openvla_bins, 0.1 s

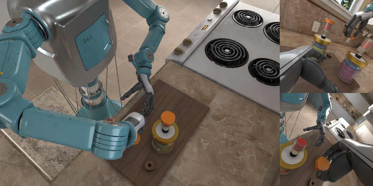R -22 134 652, 1 60 80, 51 -69 51, 38, tips 15 19 124, 22 72 125, 4 72 125. L -25 52 850, -60 80 -6, -75 -53 40, 96, tips 15 12 123, 21 -101 126, 4 -106 125. Base. Camera 810, -1 -59 -80

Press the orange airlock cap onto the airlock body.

120 116 120 128 128 128 60 128 128 128 128 128 128 128 128 128 128 128 128 128 128 128 255 128 128 128 128 128 128 128 128 128 128 128 128
